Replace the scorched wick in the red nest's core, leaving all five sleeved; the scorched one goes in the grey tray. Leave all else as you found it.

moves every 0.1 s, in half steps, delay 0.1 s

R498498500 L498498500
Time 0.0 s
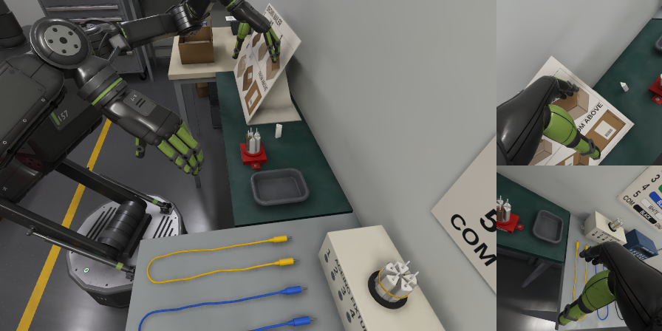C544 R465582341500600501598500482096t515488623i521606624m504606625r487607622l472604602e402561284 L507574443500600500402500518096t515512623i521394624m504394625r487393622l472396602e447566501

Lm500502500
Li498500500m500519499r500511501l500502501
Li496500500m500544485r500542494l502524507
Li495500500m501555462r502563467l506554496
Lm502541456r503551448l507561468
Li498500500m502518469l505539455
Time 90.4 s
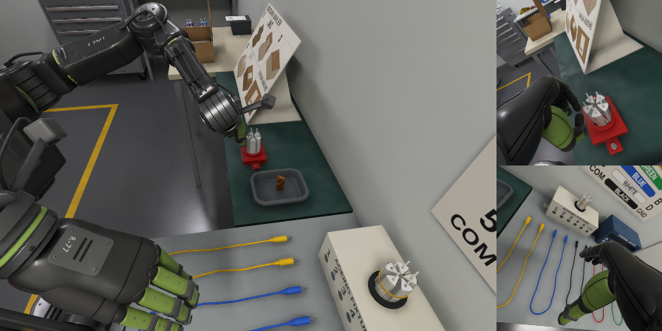C544 R470582281500600501600500491096t515488623i521606624m504606625r487607622l472604602e413561219 L498612392524596512518507402000t518463606i519443608m506457573r490460566l479461559e446549417

L502498502i500502499m500500499r500500499
Lt500501501i500499501m500500501r500500501
L498498500500500498500t500499500i500502500m500500499r500500499l500500499
L498498500m500500498r500500498l500500498
Lt500498499i500502499m500500497r500500497l500500497
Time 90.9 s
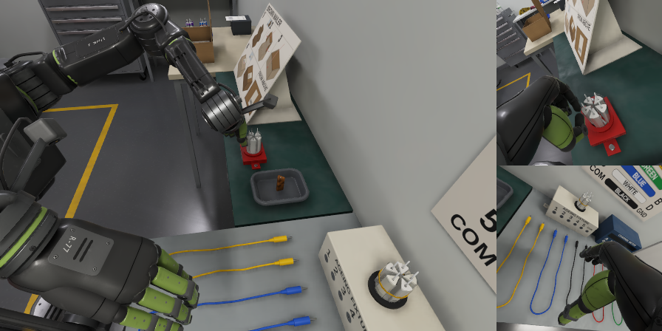C544 R470582281500600501600500491096t515488623i521606624m504606625r487607622l472604602e413561219 L499612392524596512518507402000t518463606i519444608m506457574r490460566l479461559e446549417

Lm500500497r500500497
Lt500499500r500499498
Li500499500
hold
Lt500501500m500500501r500500501l500500501
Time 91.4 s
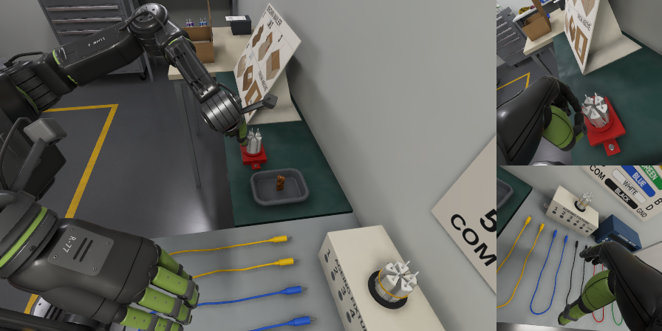C544 R470582281500600501600500491096t515488623i521606624m504606625r487607622l472604602e413561219 L499612392525596512518507402000t518461606i519446607m507457570r490459562l479461556e446549417

hold
Lt500501501i500499501m500500504r500501504l500500503
L498498502m500500502r500501503l500500502
Lm500500502r500500502
L497498503m500500502r500500501l500500501
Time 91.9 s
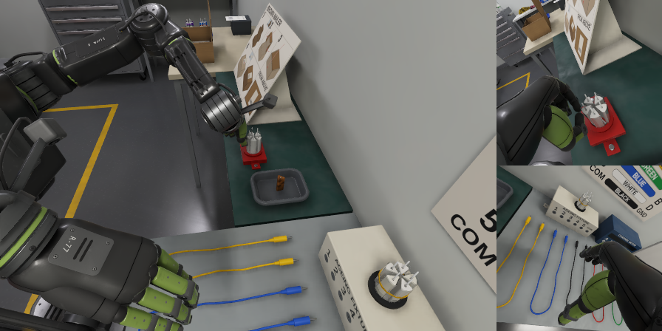C544 R470582281500600501600500491096t515488623i521606624m504606625r487607622l472604602e413561219 L499612392525596512518507402000t518462606i519444608m507457573r490460565l478461559e446549417

hold
hold
hold
hold
hold
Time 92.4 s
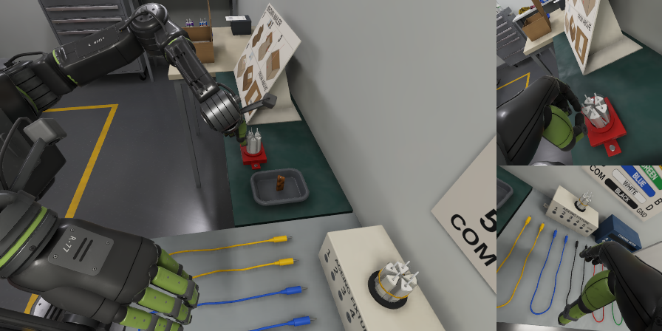C544 R470582281500600501600500491096t515488623i521606624m504606625r487607622l472604602e413561219 L499612392525596512518507402000t518462607i519444608m507457575r490460566l478461560e446549417

hold
hold
hold
L494498499
L491498498
L494498493
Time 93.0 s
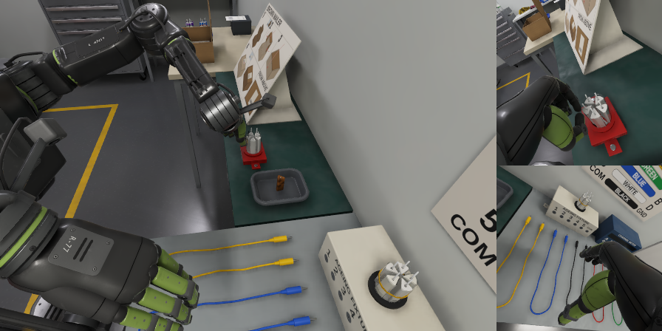C544 R470582281500600501600500491096t515488623i521606624m504606625r487607622l472604602e413561219 L498612392525596512518507402000t518462607i519444608m507457575r490460566l478461560e446549417

L500498490
L502498491
L503498497
L502498502
L501498504
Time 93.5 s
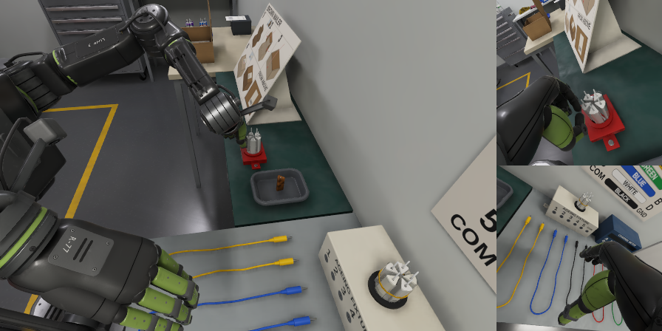C544 R470582281500600501600500491096t515488623i521606624m504606625r487607622l472604602e413561219 L499612390524596512518507402000t518462607i519444608m507457575r490460566l478461560e446549416

hold
hold
hold
hold
L492498502
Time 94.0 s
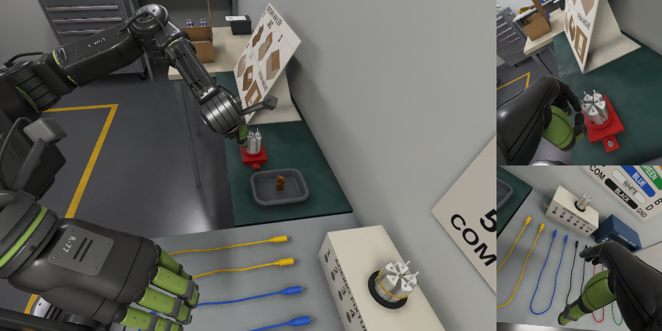C544 R470582281500600501600500491096t515488623i521606624m504606625r487607622l472604602e413561219 L499612391525596512518507402000t518462607i519444608m507457575r490460566l478461560e446549416

L482496500t500501500i500499500
L464482495e488470502
L451470492t500504500i499496500e482454504
L454464493t500503500e482456502
L465468497t500505500i499495500e483460497
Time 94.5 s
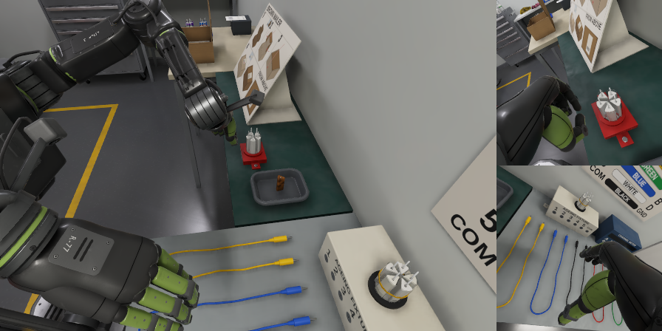C544 R470582281500600501600500491096t515488623i521606624m504606625r487607622l472604602e413561219 L491608389525596511518507402000t518464607i519442608m507457575r490460566l478461560e444544417

L473470498e485470499
L474470495t500505500i499495500e488478501
L475472497e485472499
L473470498t500505500i500495500e483464495
L472468496i500497500e483468495
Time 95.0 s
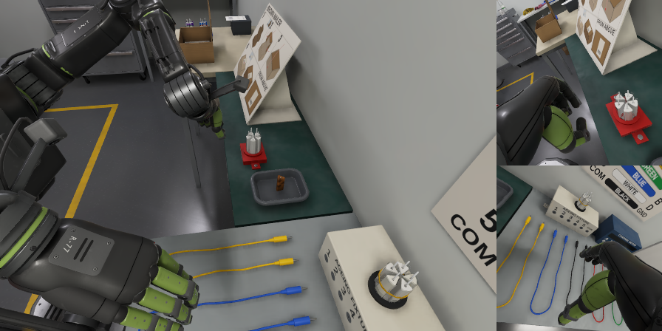C544 R470582281500600501600500491096t515488623i521606624m504606625r487607622l472604602e413561219 L484601388525596511518507402009t517470606i517435608m507457575r490460566l478461560e439535417

L473470498t499505500i499495499e481470496
L475472497i499497500e481472498
L475470497t499505500i499495500e480470494
L475470497e476464491
L475472497e475462489
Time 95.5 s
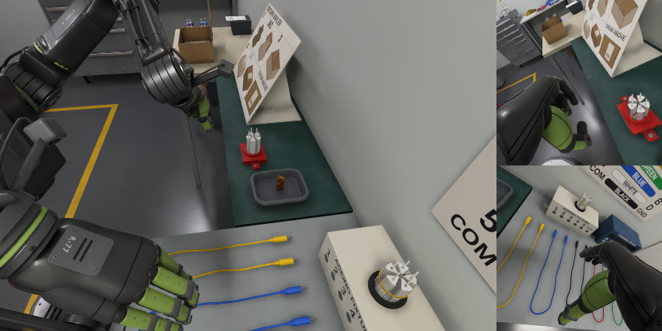C544 R470582281500600501600500491096t515488623i521606624m504606625r487607622l472604602e413561219 L477593387525596512518507402019t517477606i517429608m507457575r490460566l478461560e434526417

L483482497e484476491
hold
hold
hold
L498498502
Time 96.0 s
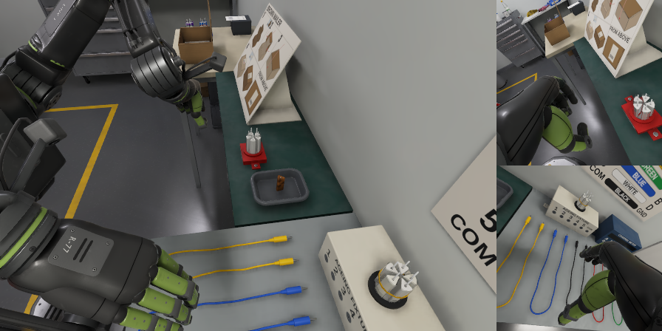C544 R470582281500600501600500491096t515488623i521606624m504606625r487607622l472604602e413561219 L475590386525596511518507402021t516478606i516427608m507457575r490460566l478461560e430521415

hold
hold
hold
hold
hold
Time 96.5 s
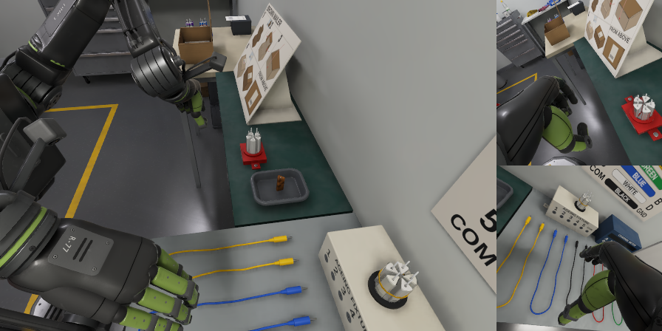C544 R470582281500600501600500491096t515488623i521606624m504606625r487607622l472604602e413561219 L475590387525596511518507402021t516478606i516427608m507457575r490460566l478461560e430521415

hold
hold
hold
hold
hold
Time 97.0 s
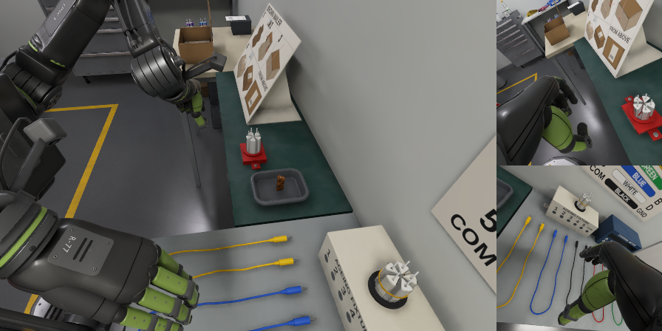C544 R470582281500600501600500491096t515488623i521606624m504606625r487607622l472604602e413561219 L475590387525596511518507402021t516478606i516427608m507457575r490460566l478461560e430521415

done
